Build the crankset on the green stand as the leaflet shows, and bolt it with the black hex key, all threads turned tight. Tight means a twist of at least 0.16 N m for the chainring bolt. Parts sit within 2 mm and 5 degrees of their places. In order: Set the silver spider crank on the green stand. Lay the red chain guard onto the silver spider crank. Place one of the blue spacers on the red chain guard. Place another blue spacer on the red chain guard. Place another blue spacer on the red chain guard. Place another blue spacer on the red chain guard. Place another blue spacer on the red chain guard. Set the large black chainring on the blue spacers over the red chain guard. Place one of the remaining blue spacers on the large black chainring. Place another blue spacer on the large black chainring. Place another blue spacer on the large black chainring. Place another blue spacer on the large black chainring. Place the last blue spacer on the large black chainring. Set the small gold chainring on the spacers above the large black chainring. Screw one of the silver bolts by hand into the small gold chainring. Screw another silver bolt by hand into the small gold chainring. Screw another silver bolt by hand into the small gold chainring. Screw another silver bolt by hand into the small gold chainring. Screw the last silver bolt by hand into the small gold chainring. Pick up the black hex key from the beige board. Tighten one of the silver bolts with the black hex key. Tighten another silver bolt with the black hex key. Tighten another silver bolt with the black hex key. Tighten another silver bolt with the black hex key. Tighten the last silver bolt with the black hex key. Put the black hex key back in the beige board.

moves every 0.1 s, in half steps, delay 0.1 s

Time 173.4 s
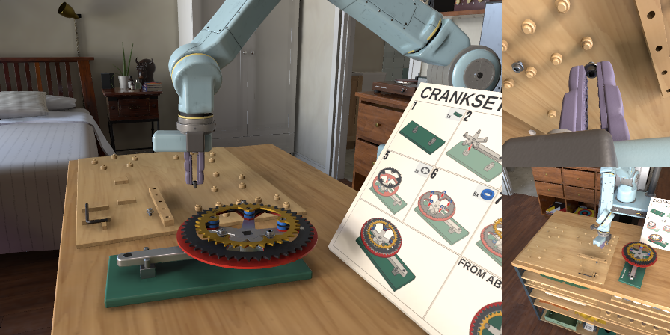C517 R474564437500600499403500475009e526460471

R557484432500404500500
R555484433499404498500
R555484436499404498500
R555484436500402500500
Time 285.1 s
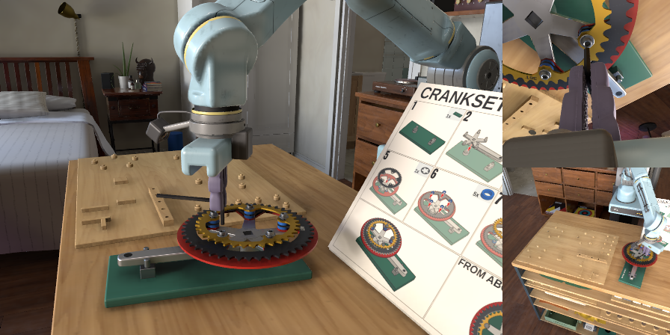C517 R486553381501600499485500401004e533468438

hold
R500508500
R500514500
R500516500
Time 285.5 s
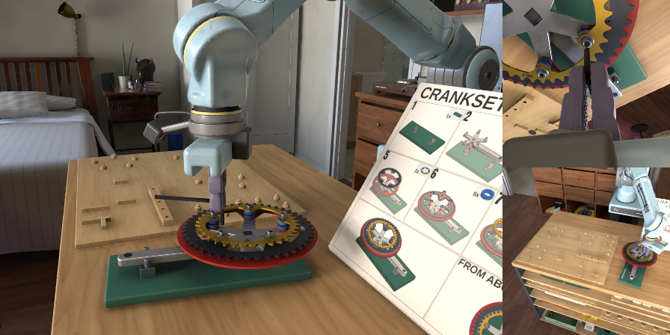C517 R486554381501600499485500401004e532469438

R500514500
R500508500500506500500
R500502500500514500500
R501498502500530500500
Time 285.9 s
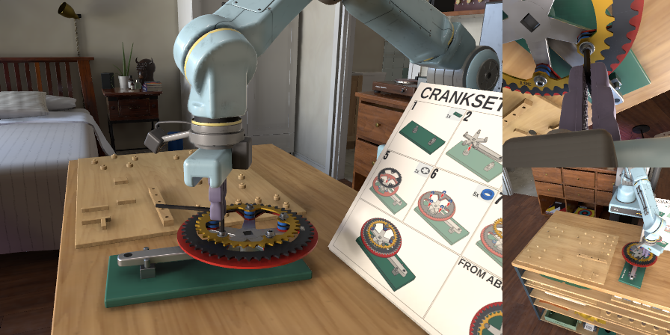C517 R486556381502600500482500402004e532470437

R501498502500550500500
R501498502500572500500
R502498503500588500500
R504498502500594500500
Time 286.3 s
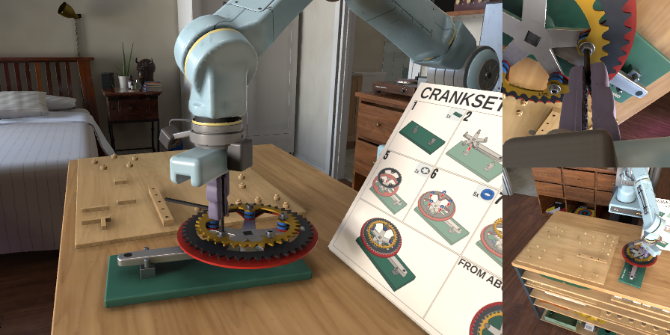C517 R486556381502600499442500419004e534468436

R506498501500596500500
R506498501500598500500
R504498500502598499500
R504498500502596499500
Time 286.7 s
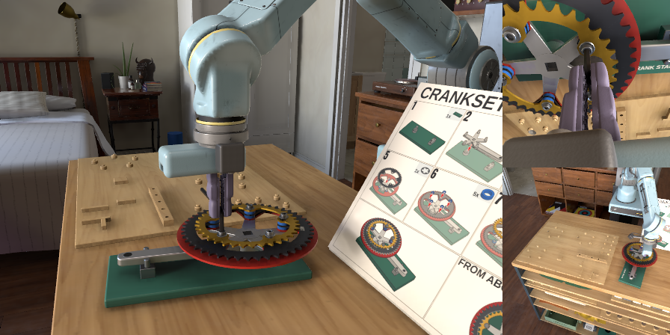C517 R487556382500600498403500478004e538465432

R505500497500596500500
R505498497500596500500
R505498497502598499500
R504498495502598499500
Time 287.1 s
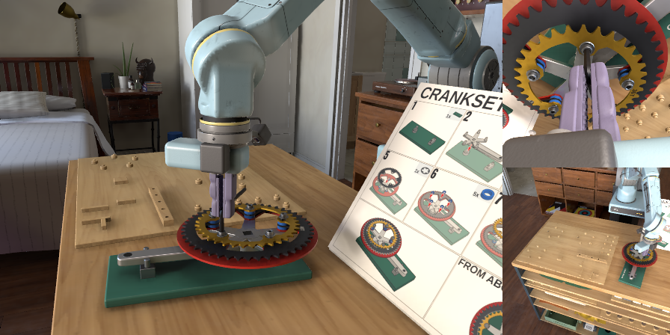C517 R488556381500600499412500548004e543464426

R502500496500596500500
R502500496500596500500
R501500494502596499500e524510466
R500500496502598499500
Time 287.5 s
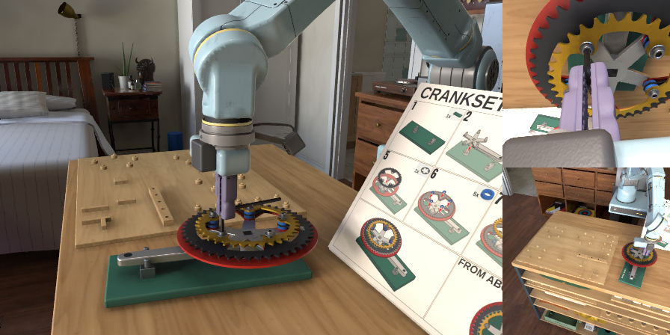C517 R488556380499600500467500594004e548466420

R500500496500596500500
R498498497500596500500
R498500497499596498500
R498500497499596498500
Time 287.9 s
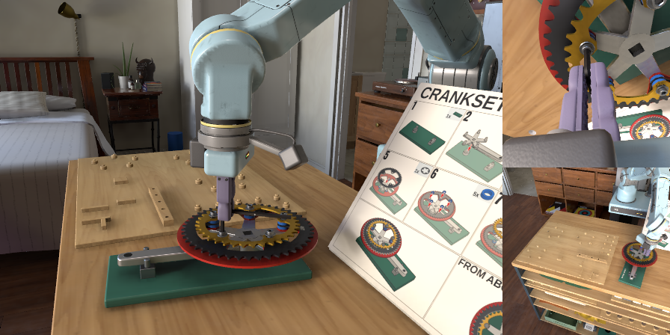C517 R488556379499600501539499592004e552469414

R496498498500596500500
R496500498500596500500
R496500498500596500500
R496498500500598500500
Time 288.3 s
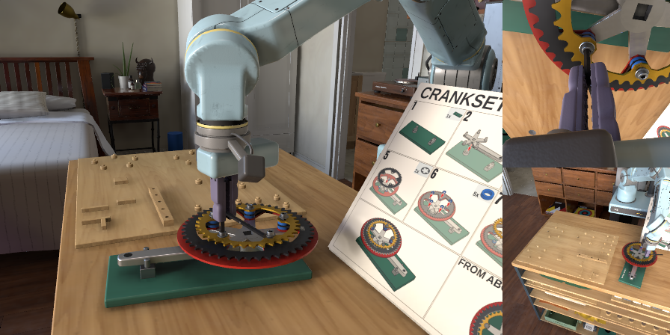C517 R487556379500600501590499544004e555473409

R496498500500596500500
R497500502500596500500
R497500502500596500500
R497498502500588500500
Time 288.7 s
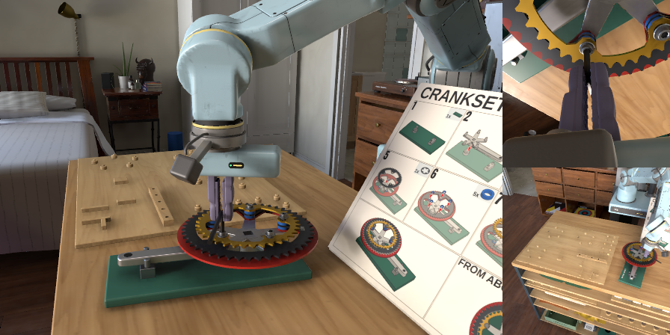C517 R486556379501600501596499473004e557477405

R498498501498576501500
R500498500498560501500e511516484
R500500500500544500500
R502500499499526498500
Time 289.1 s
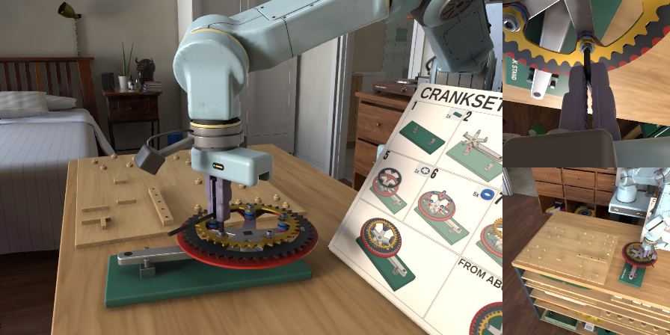C517 R485556380501600500571500430004e559480402

hold
hold
R502498496500484500500
R502496496500470500500
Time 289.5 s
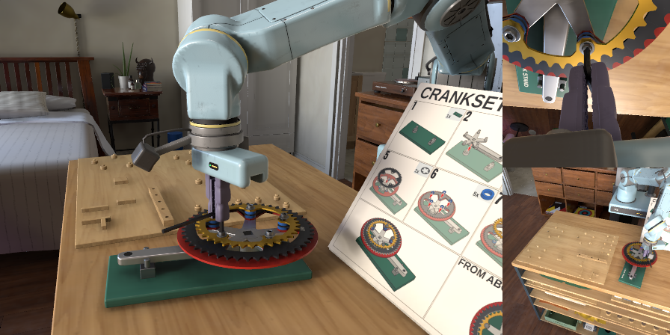C517 R485556380501600500567499426004e560480402

R501490497499476498500
R502484499499484498500
R502484499500472500500
R503488501500452500500
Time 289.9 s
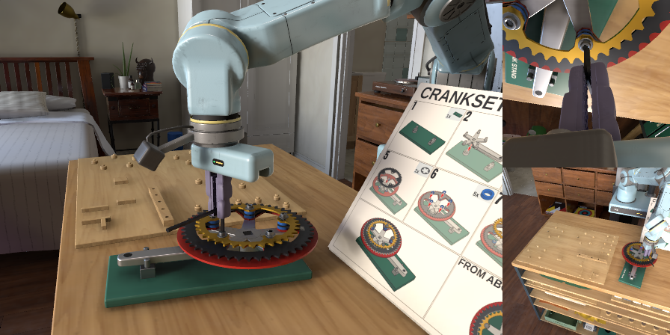C517 R486554379502600500579499438004e559478404

R504492500500430500500
R508496502500412500500
R514498503500404500500
R514496508500402500500
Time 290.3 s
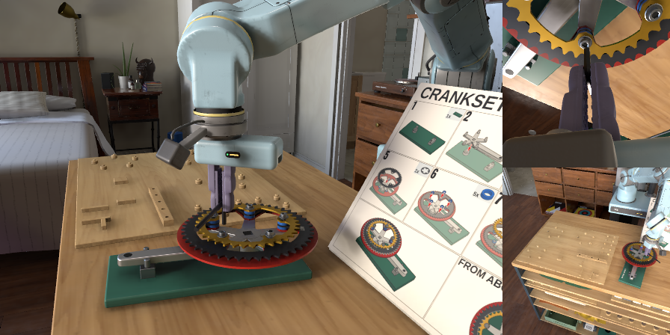C517 R487553379501600501600499490004e558472408

R517496508500404500500
R520498509500404500500
R522498512500404500500
R523496514500404500500
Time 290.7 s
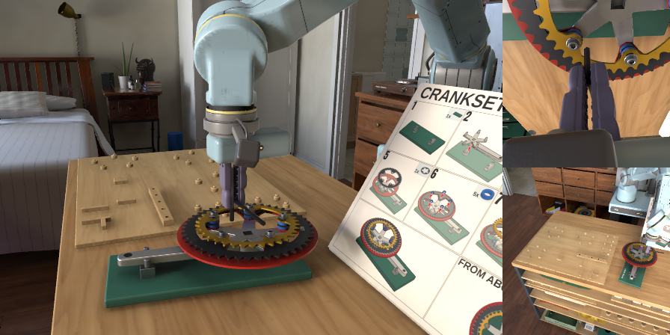C517 R491552381500600501581500559004e557464413

R522496517500404500500
R522498517500402500500
R522498517501404502500
R523498519501404502500
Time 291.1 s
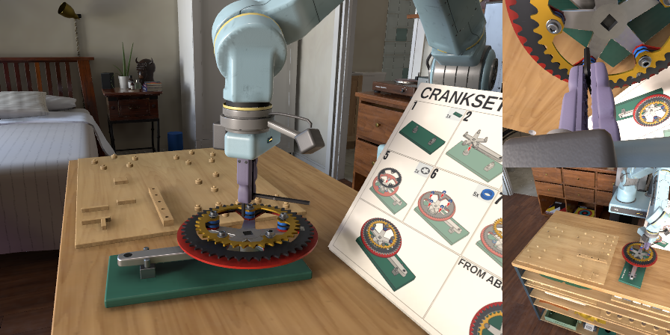C517 R496552385500600500520500598004e556456421

R523498519502402499500
R521500520502402499500
R520500521500404500500
R519498519500404500500
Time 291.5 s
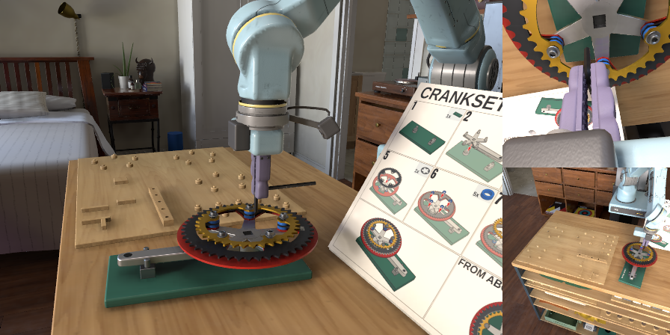C517 R501552389499600500450499587004e554451429

R519498519500402500500
R517500516500404500500
R514500515500402500500
R511502514500402500500
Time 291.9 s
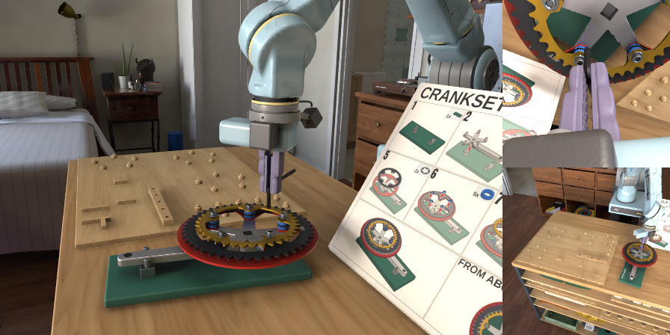C517 R505551393500600500405500530004e550448437

R510500513499404498500
R511500510499402498500
R507500507500404500500
R506502506500404500500
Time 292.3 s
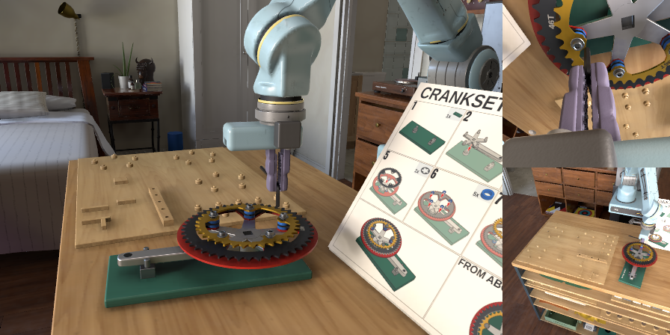C517 R507552395501600499409500459004e546448444

R502502503500402500500
R501502502500404500500
R499504498499404498500
R498504497499404498500
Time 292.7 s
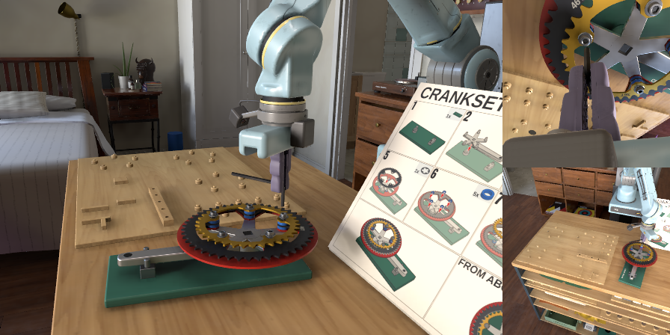C517 R508552396501600500460500408004e540450449

R498502497498420501500
R501500497500440500500
R501500497500466500500
hold
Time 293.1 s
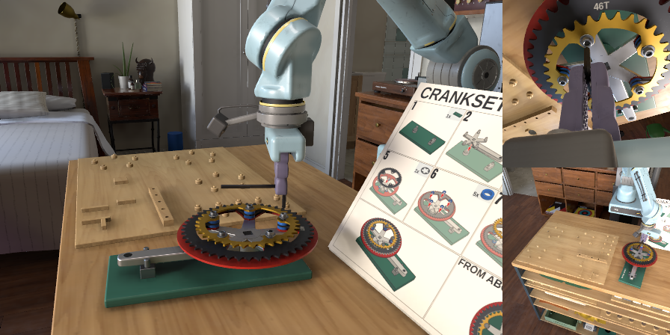C517 R507552395502600500512500401004e537452452

hold
hold
R500504500500484500500
R500508500500466500500
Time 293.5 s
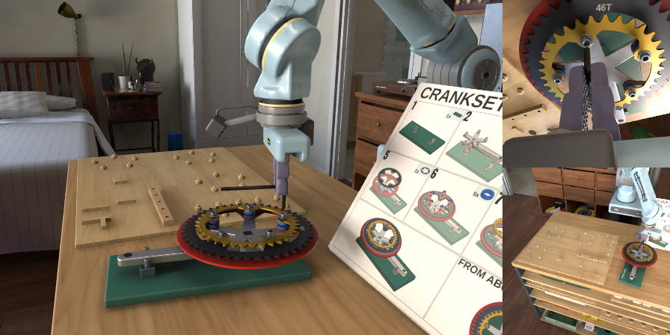C517 R507553395502600500519500402004e537452452

R499510498500460500500
R499510498500462500500
R501506497500476500500
R500504500
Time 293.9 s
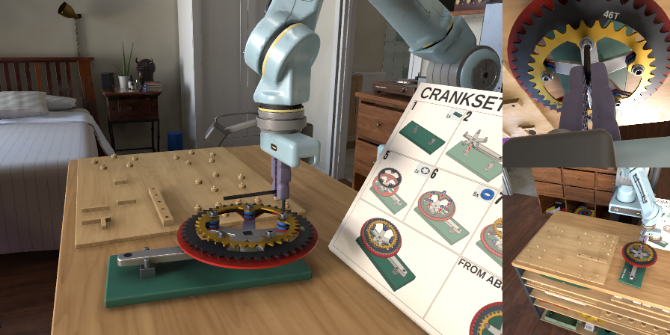C517 R507555395502600500542499409004e535454453

R500506500
R498508501
R500506500500506500500
R498502501500514500500
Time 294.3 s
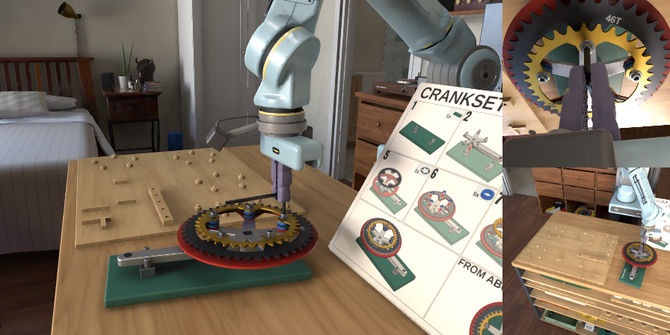C517 R507556395502600500543499410004e535455452

R499500503500532500500
R499500503500550500500
R499500503501572502500
R500500504501592502500
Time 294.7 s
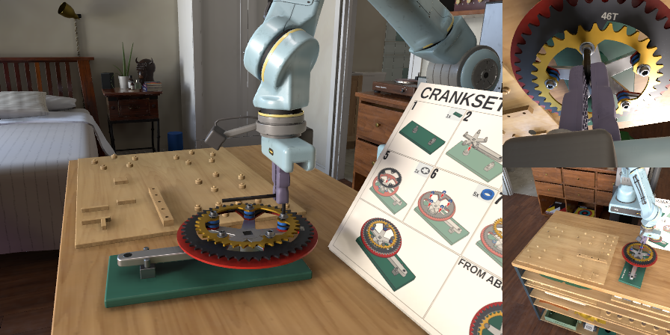C517 R507556395503600500515499401004e537453451

R500500504501600502500
R503500505500600500500e530482472
R504500502500604500500
R504500502501600502500
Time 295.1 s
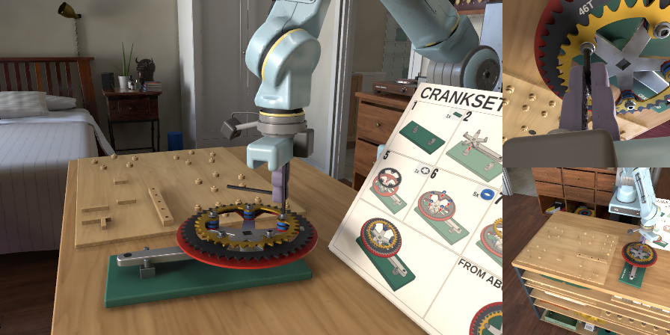C517 R508556396502600499443500418004e542450445

R504500502501600502500
R506500501501600502500
R504500500502602499500
R504500500502600499500
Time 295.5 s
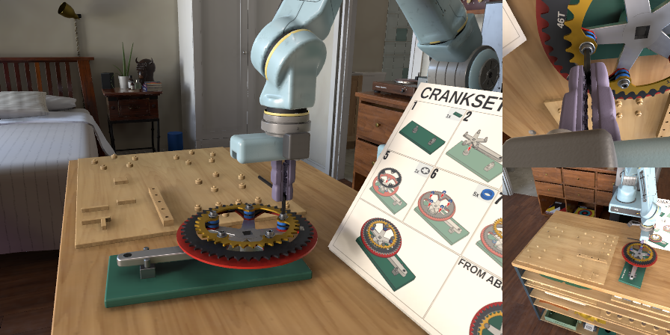C517 R509556396500600499402500480004e549447439

R503500498502600499500
R505500497501602502500
R504500495501602502500
R502500496500602500500
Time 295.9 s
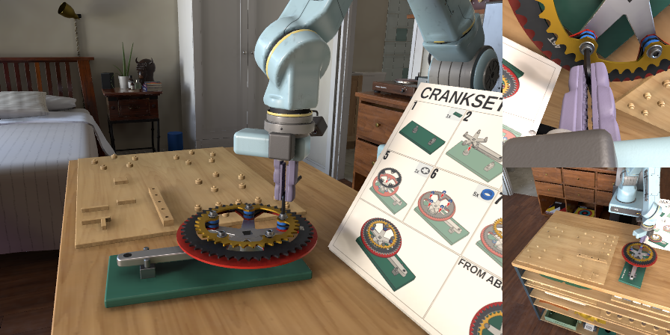C517 R510556396499600500416499554004e555447432

R501500494499600498500
R501500494500600500500
R501500494502600499500
R500500496500602500500
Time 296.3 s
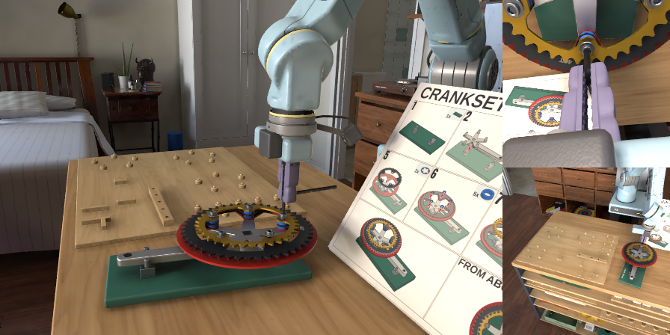C517 R510556395499600501476499597004e561448425

R497500495500600500500
R497500495500604500500
R497500495500600500500
R496500498500602500500
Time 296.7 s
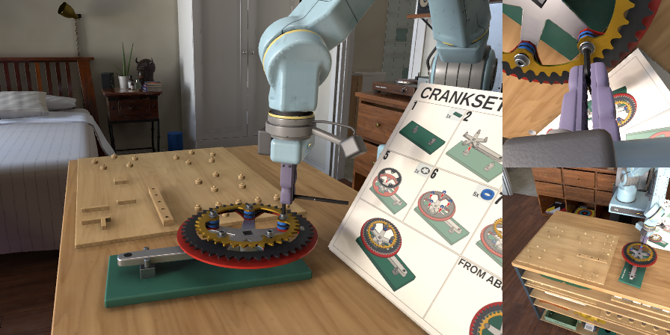C517 R510556394500600502550499587004e566451417

R496500498500602500500
R494500499498602501500
R496500500498602501500
R494500501500600500500e525528464
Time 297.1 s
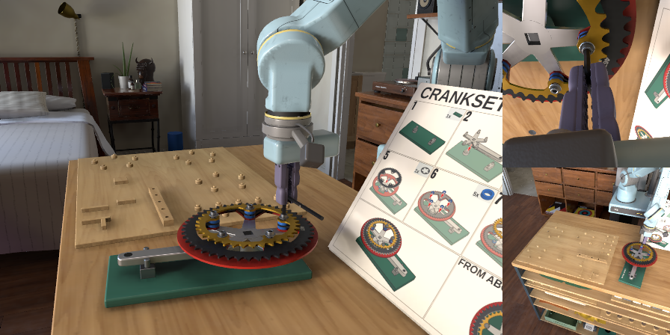C517 R508556393501600501598499519004e571456410

R494500501500602500500
R495500503501602502500
R496500505499600503500
R496500505498602501500
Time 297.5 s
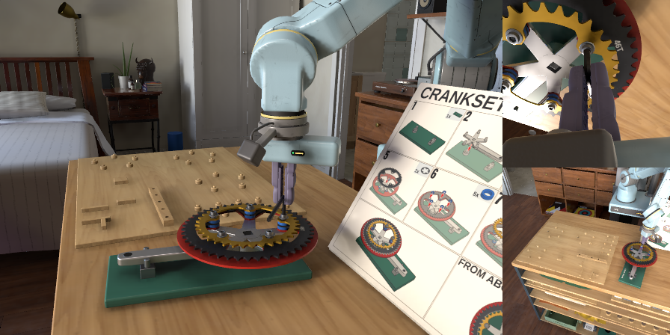C517 R507556394502600501589499454004e576462403

R498500504500602500500
R498500504500598500500
R500500504500582500500
R500500504501560502500
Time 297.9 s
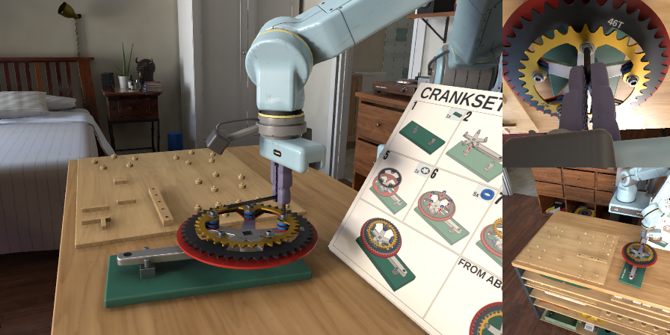C517 R507556395502600499528499404004e580469397

R499500503501532502500
R500500500500512500500
hold
R500500500
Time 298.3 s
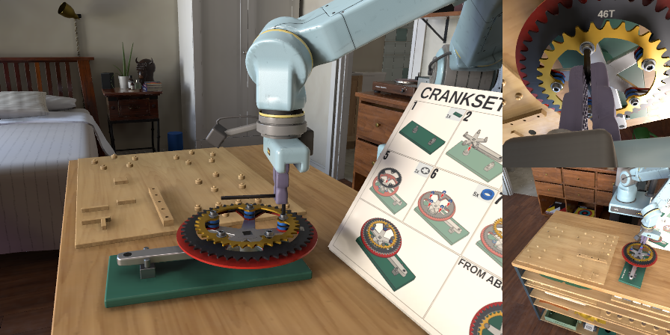C517 R507556395501600499513499401004e581471396

R500498500
R500492500500494500500
R500484500500486500500
R499482498500470500500
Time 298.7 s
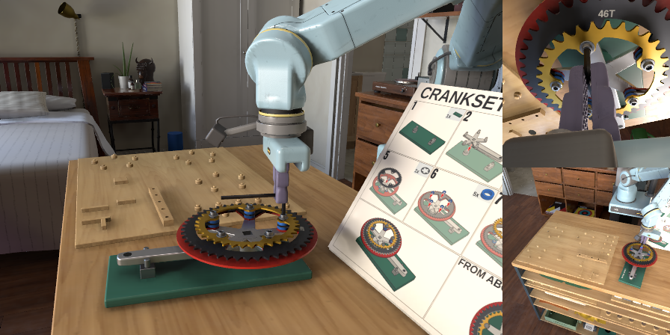C517 R507553395501600499521499402004e581469397

R499490498500450500500
R501496497500428500500
R502496496500412500500
R501498494500402500500
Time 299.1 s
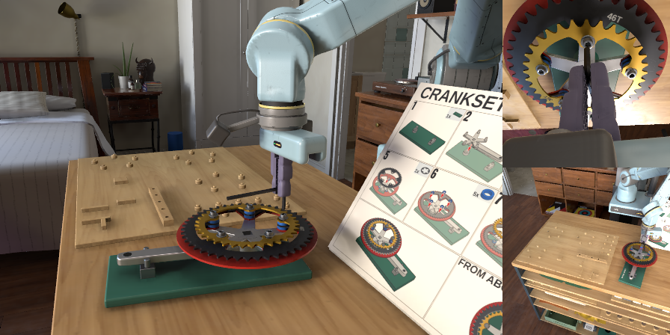C517 R507553394501600500571499429004e579463402

R501500494500400500500
R502500496500402500500
R505500497500400500500
R506500499500404500500
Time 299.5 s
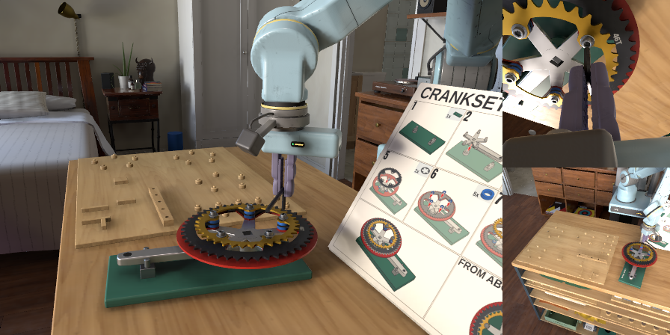C517 R508553393501600501599499487004e574456408

R506500499500402500500
R504498500502404499500
R506498501502402499500
R504500502500400500500
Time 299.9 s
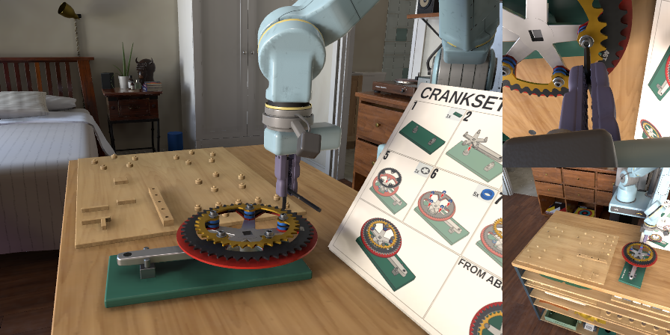C517 R509553393500600502582499558004e570451415

R504500502500404500500
R504500502500404500500
R503500505500402500500
R501500506500400500500
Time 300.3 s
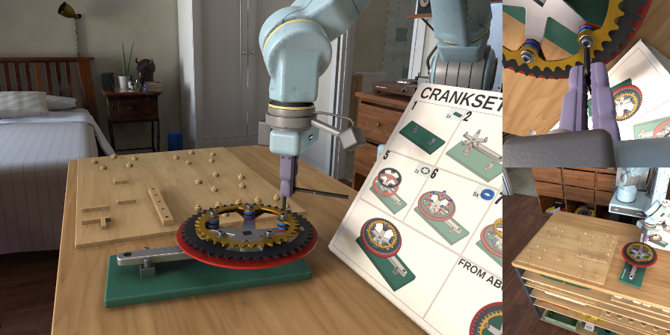C517 R510553394499600501523499597004e564448422

R500500504500400500500
R502498503500402500500
R501500506500402500500
R499500506500402500500
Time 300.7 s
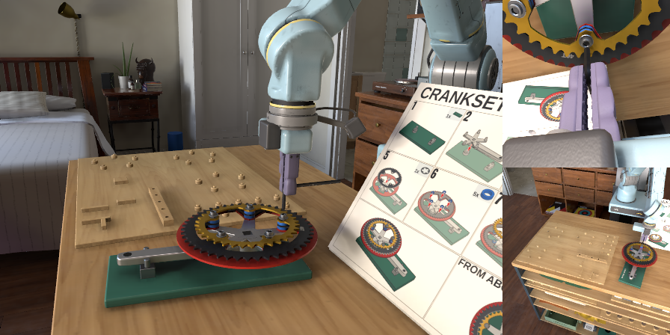C517 R510553395499600500450500587004e559446430

R496500505500402500500e477498528
R496500505500402500500
R498500504500402500500
R495498503500402500500
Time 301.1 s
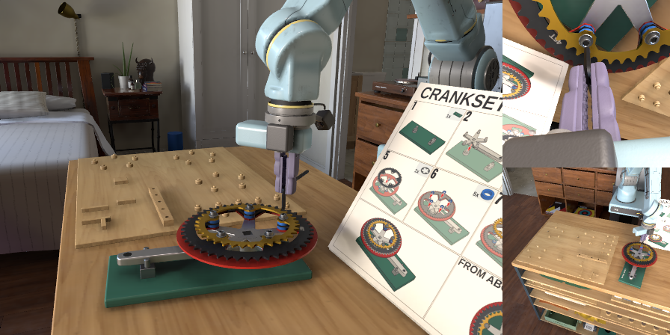C517 R510553396500600500405500530004e553446436

R496500500500402500500
R496500500500402500500
R496500500500402500500
R496500500499400498500
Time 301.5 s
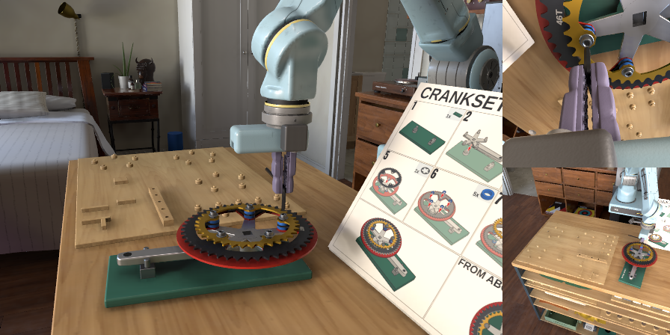C517 R508553396501600500414500449004e547447443

R494500499499400498500
R494500499498404501500
R496500498498402501500
R498500497500402500500
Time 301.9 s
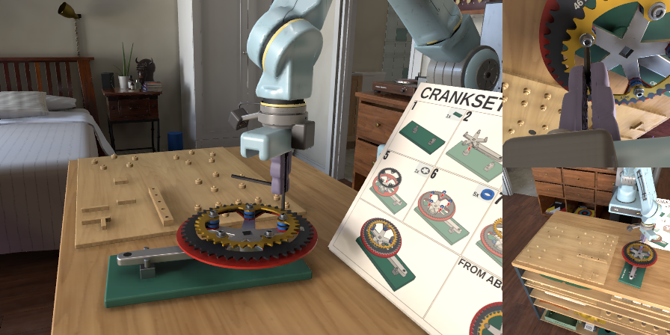C517 R508553396501600499462500407004e541449448

R497500495500404500500
R500500496500422500500
R501502497500442500500
R501500497500466500500
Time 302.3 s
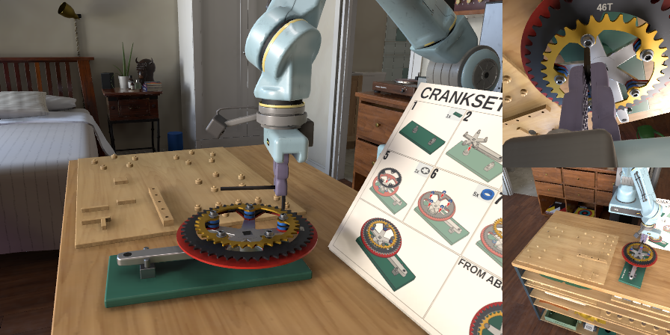C517 R507553395501600500521500402004e537452452

hold
R500500500
R500500500502500499500
hold
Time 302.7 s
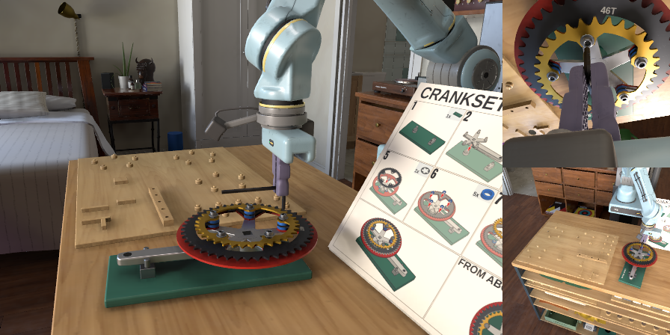C517 R507553395502600501526500403004e537452452

hold
R500508500
R500514500500502500500
R500516500
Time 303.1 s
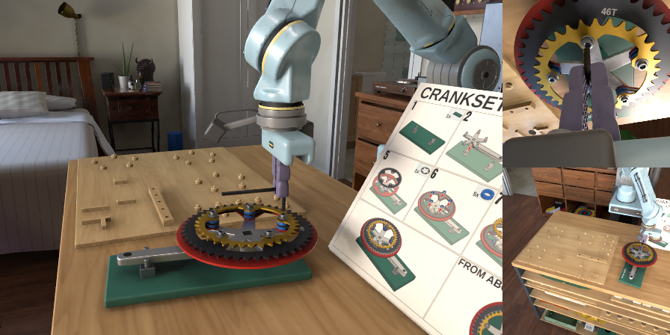C517 R507554395502600501526500403004e536453451

R500512500498502501500
R500506500498506501500
R500502500500514500500
R501498502500532500500
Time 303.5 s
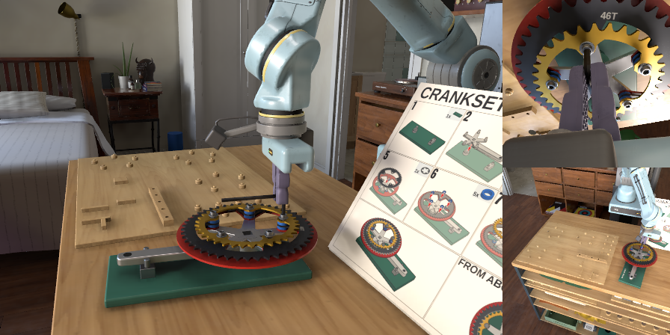C517 R507556395502600500520500402004e536454451

R501498502500550500500
R502498503500572500500
R502498503500588500500
R502498503500596500500
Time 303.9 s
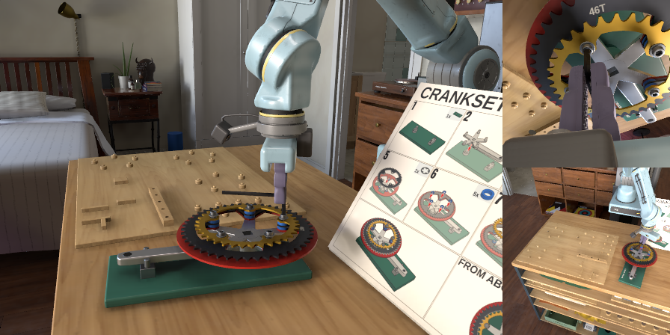C517 R508556396502600499469500405004e539452448

R502498503500596500500
R504498502500600500500
R504498502501600502500
R506498501501598502500
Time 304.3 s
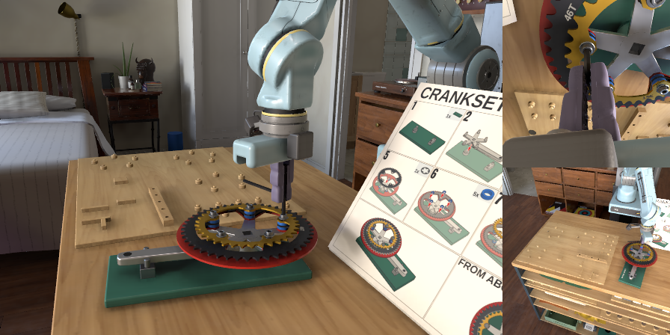C517 R509556396500600499409500458004e545449443

R504498500500598500500
R504498500500598500500e533492466
R503498498502598499500
R505498497502596499500
